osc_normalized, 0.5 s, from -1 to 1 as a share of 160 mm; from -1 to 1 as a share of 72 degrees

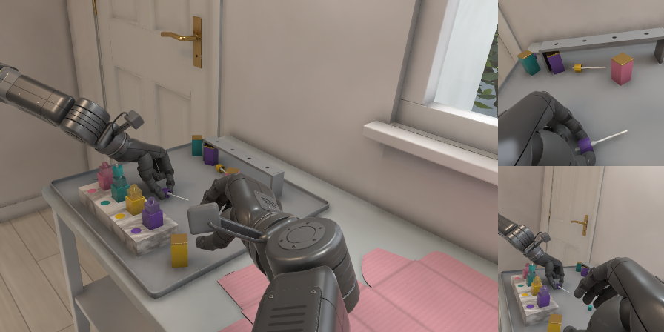R 431 -185 158, -9 71 -70, 66 57 50, 36, tips 15 21 124, 21 72 125, 4 72 125, -12 73 122, -28 75 109. L 559 132 18, 15 -41 -90, -93 -36 1, 5, tips 15 -32 124, 16 -60 125, 6 -44 70, -10 -40 62, -21 -40 56. Base. Camera 149 -551 472, 62 65 -44, 74 -68 5

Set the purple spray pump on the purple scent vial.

[0.000, 0.000, 0.000, 0.000, 0.000, 0.000, 0.24, 0.000, 0.000, 0.000, 0.000, 0.000, 0.000, 0.000, 0.000, 0.000, 0.000, 0.000, 0.000, 0.000, 0.000, 0.000, -0.012, -0.019, 0.118, 0.035, 0.013, -0.033, 1.00, 0.000, 0.000, 0.000, 0.000, 0.000, 0.000, 0.001, -0.002, -0.025, 0.001, -0.005, -0.023, -0.005, -0.004, -0.021, 0.000, 0.000, 0.000]
